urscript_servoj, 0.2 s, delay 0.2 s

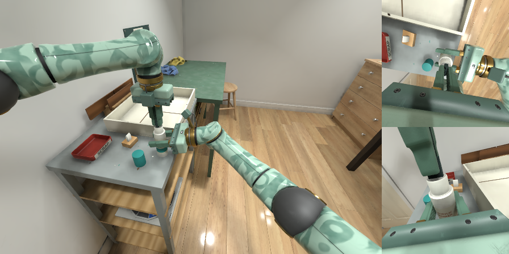R joints 74 -8 -53 43 -81 62 -98, 616 195 71, -2 98 -19, 100 2 1, 39. L joints 122 28 -101 74 141 -110 77, 614 174 154, -1 -1 -100, -7 -100 1, 8. Torso joints 197. Base. Camera 218 12 443, 79 11 -60, 13 -99 0
servoj([1.2897, -0.1320, -0.9195, 0.7502, -1.4205, 1.0789, -1.7116]) # right
rq_move(165) # right
servoj([2.1277, 0.4801, -1.7708, 1.2985, 2.4692, -1.9284, 1.3442]) # left
rq_move(236) # left
set_torso([0.197])
set_base([0.000, 0.000, 0.0000])

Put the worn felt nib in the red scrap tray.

servoj([1.2905, -0.1322, -0.9201, 0.7495, -1.4208, 1.0790, -1.7101]) # right
rq_move(200) # right
servoj([2.1926, 0.4723, -1.7716, 1.2551, 2.5575, -2.0093, 1.3542]) # left
rq_move(243) # left
set_base([0.000, 0.000, -0.0004])
